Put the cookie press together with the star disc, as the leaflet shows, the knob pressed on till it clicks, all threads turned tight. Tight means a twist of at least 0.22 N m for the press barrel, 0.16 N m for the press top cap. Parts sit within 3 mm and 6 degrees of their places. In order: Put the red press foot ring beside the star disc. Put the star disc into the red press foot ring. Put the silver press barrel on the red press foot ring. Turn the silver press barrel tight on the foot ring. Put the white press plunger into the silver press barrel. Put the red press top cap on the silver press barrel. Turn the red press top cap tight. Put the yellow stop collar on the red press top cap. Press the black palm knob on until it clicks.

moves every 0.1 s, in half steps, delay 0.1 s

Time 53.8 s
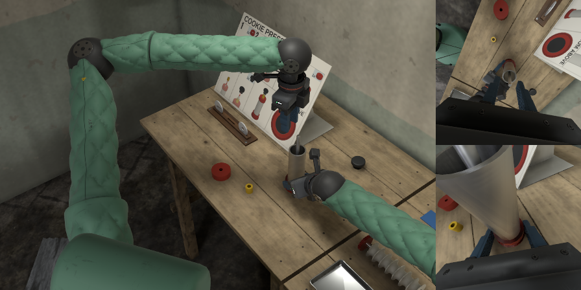C544 R538775493471564571592500538061e612709346 L527722495500600500556500583045e399675506

L415556517500480500513
L422568515500480500500
L428574514500480500514
L428578514500480500500
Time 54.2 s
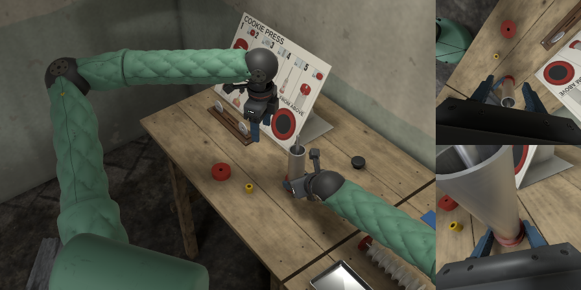C544 R537775493471564571592500538061e612709345 L509735499500600500542500591071e382691506

L431580514500480500511
L433580512500480500500
L434580513499482501500
L435578512500486503500
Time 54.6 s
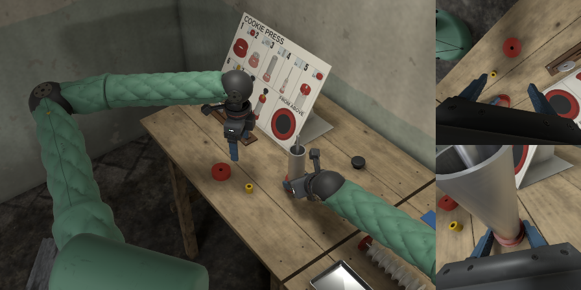C544 R538775493471564571592500538061e612709345 L495753503501600500529500596086e367709503

L445568510501490501500
L459550506
L473530503
L483518501500500500500
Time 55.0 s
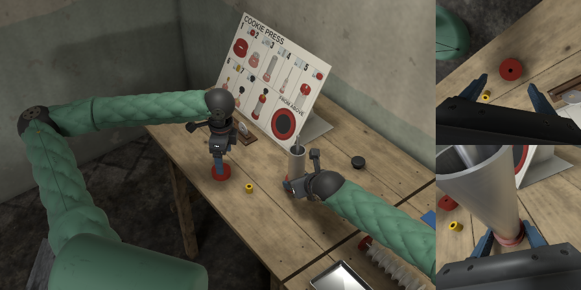C544 R538775493471564571592500538061e612709345 L484767505500600500523500597086e358721499

L492508500
L496502499
L497500497
hold
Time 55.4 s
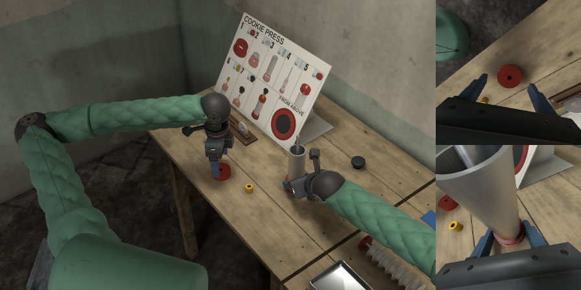C544 R538775493471564571592500538061e612709345 L483769506500600500523500597086e357723498

hold
hold
L499504499
L500514500500500500493
L500528500
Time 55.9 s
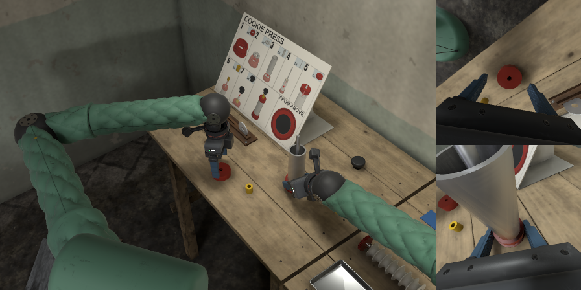C544 R538775493471564571592500538061e612709345 L482770506500600500523500597086e357724498

L500538500500502500488
L499534499
L499520499
L499508499
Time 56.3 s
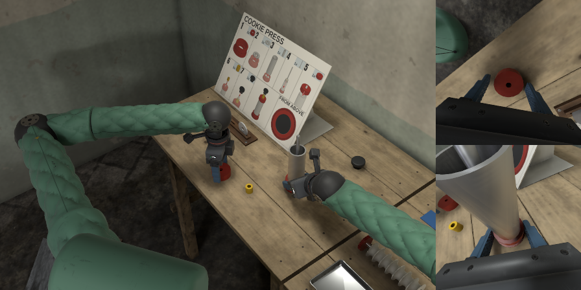C544 R538775493471564571592500538061e612709345 L483778506500600499524501597074e357724498

hold
hold
L500496497501500501460
L500496497501500501460
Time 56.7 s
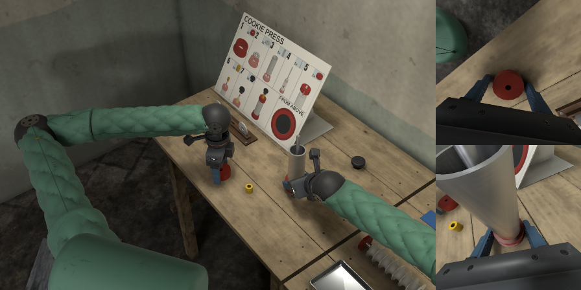C544 R538775493471564571592500538061e612709345 L482779506500600500524500597074e357724498

L500496497500500500460
L500496497501500499460
L500496497501500499490
L498496496500500500490
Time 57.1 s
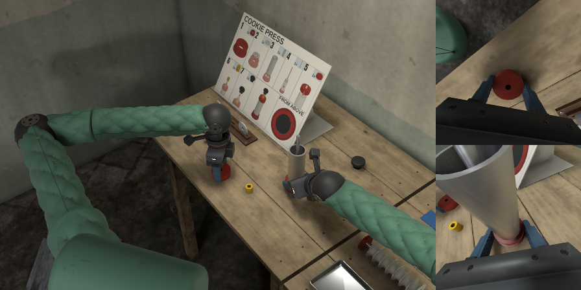C544 R538775493471564571592500538061e612709345 L483779506500600500524500597058e357724498

L498496496500500500490
hold
hold
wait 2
L499486499
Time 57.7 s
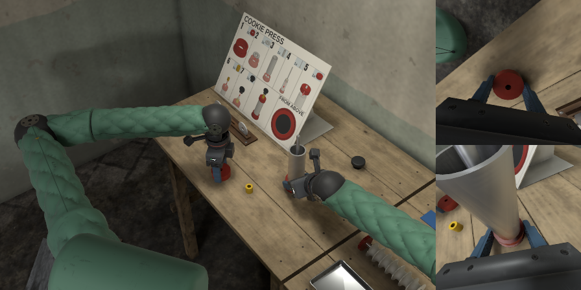C544 R538775493471564571592500538061e612709345 L482779506500600500524500597058e357724498

L499470499
L503446497500496500500
L510422495500490500500
L525408490500482500500
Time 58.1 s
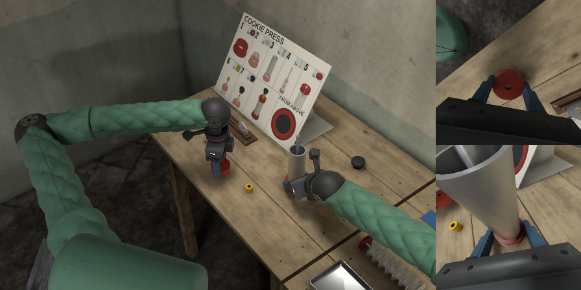C544 R538775493471564571592500538061e612709345 L483769506500600500520500598058e358722498

L542406486500474500500e551430527
L556406483500468500500e561418528
L566410481500468500500e572412527
L567412479500470500500
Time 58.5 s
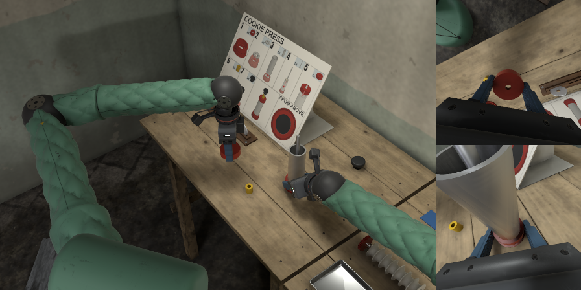C544 R538775493471564571592500538061e612709345 L495749503500600500498500600058e369706504

L567416479500470500500
L570416479500468500500
L573422479499468499500e577422510
L580430477500468497500
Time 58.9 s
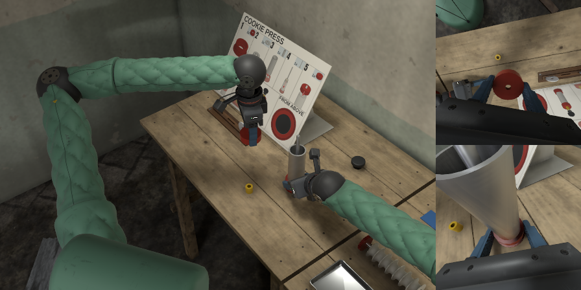C544 R538775493471564571592500538061e612709346 L510732499500600500475500597058e385687506

L587444476501470499500
L592464475500472500500
L589484475500472500500
L573498479501478499500e579466501
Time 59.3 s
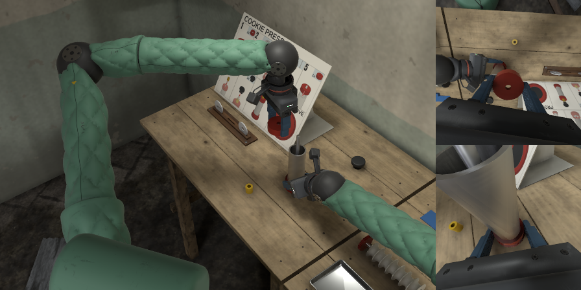C544 R538775493471564571592500538061e612709346 L529724494499600500454500589058e404671505

L552504485501484499500
L528506490499490499500
L517502493500494497500
L507500495
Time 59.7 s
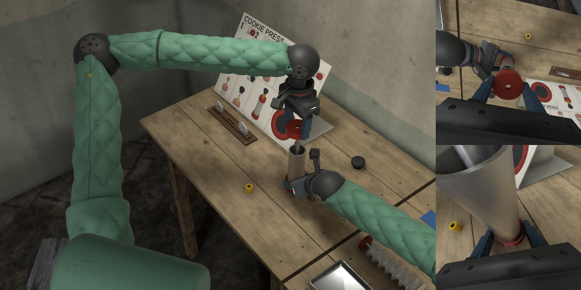C544 R538775493471564571592500538061e612709346 L538726492500600500447500585058e411668505

L504498496500498500500
hold
hold
hold
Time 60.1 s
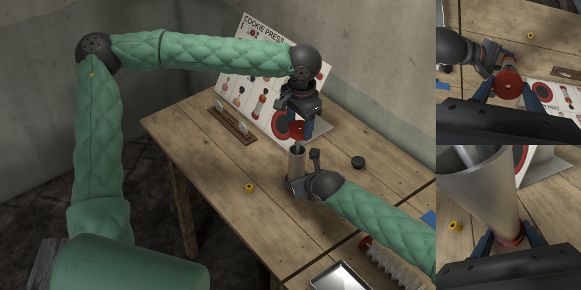C544 R538775493471564571592500538061e612709346 L538726492500600500446500584058e412667505

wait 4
L497504497501500501500
L494510497
L496512496
L498516496
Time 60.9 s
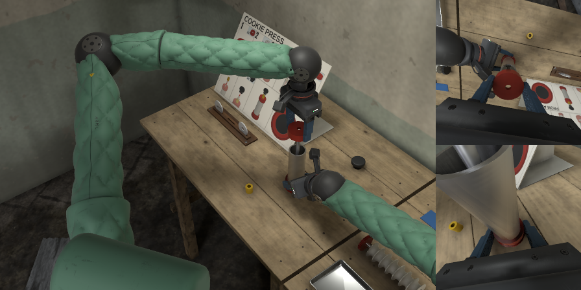C544 R538775493471564571592500538061e612709346 L538728492500600500446500584058e412668505

L500528497
L500540497
L498546496
L498542496e513522509
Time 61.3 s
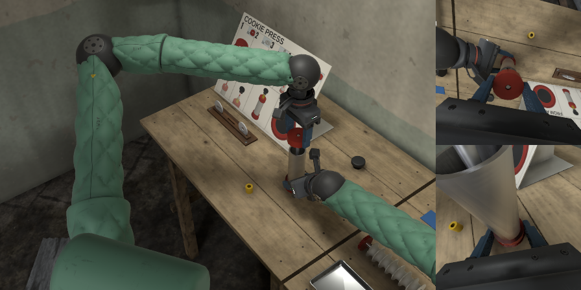C544 R538775493471564571592500538061e612709346 L538736492499600500446500584058e412670506

L500530497e513522509
L500520497
L500512497
L497512497
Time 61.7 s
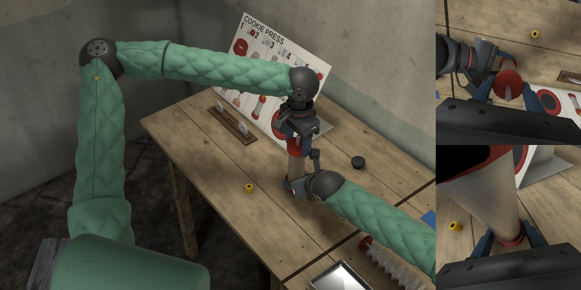C544 R538775493471564571592500538061e612709346 L538743492500600500446500584058e413673507

hold
L499500499
hold
hold
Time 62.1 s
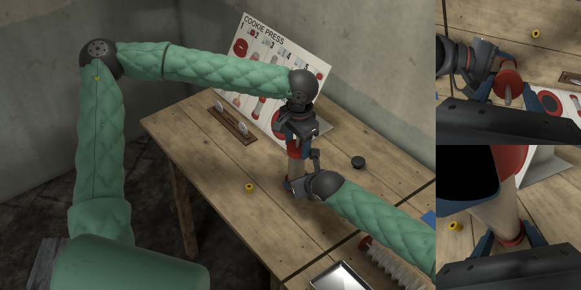C544 R538775493471564571592500538061e612709346 L538744492500600500446500584058e413673508

L500500497501528501500
L499500499501560501500
L499500499500584500500e509518508
L499500499500600500500
